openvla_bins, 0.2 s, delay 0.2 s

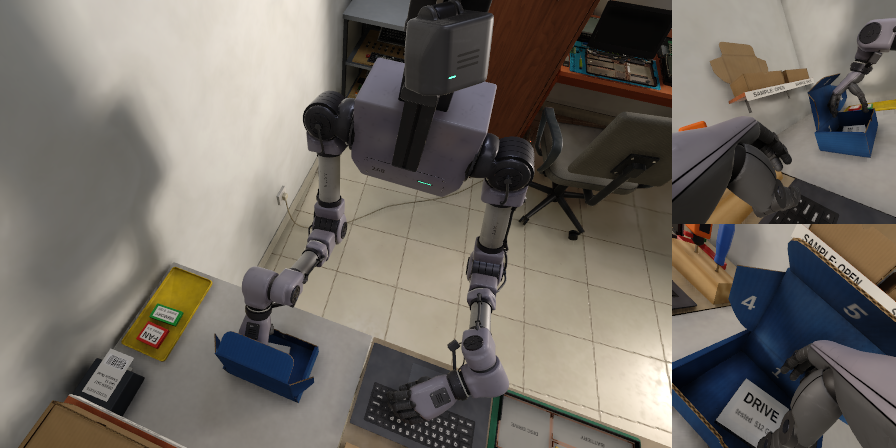R -190 339 975, -1 55 84, -19 82 -54, 82, tips 15 -2 124, 25 96 125, 5 95 125, -15 95 122, -38 94 107. L 154 420 895, -55 37 75, 74 -19 64, 29, tips 15 -25 125, 22 -69 126, 5 -69 126, -13 -69 122, -33 -70 109. Base. Camera 1921, 1 -54 -84

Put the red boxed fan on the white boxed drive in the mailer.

115 100 141 128 130 131 214 128 129 128 128 127 128 128 128 128 128 128 128 128 128 128 128 128 128 128 128 128 76 128 128 128 128 128 128 128 128 128 128 128 128 128 128 128 128 128 128
